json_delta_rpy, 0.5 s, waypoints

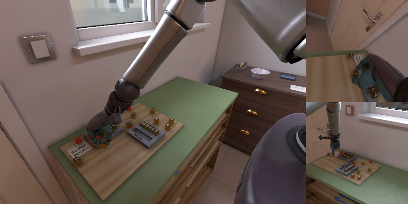R 579 168 934, 0 0 -100, 64 77 0, 8, tips 15 30 124, 15 62 125, 6 44 66, -10 41 58, -22 41 52. Base. Camera 140 307 1361, 63 -57 -52, -68 -73 -2

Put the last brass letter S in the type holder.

{"arm": {"position": {"x": -28.4, "y": -69.2, "z": 1.2}, "rotation": {"roll": 0.4, "pitch": -0.4, "yaw": -56.2}, "grip": 0.00, "thumb": {"thumb_x": 1.8, "thumb_y": 16.6, "thumb_z": -5.4}, "index": {"index_x": 2.6, "index_y": -17.1, "index_z": -6.0}, "middle": {"middle_x": 0.0, "middle_y": 1.0, "middle_z": -3.4}, "ring": {"ring_x": 0.1, "ring_y": 1.5, "ring_z": -1.6}, "little": {"little_x": -0.1, "little_y": 1.1, "little_z": -1.3}}}
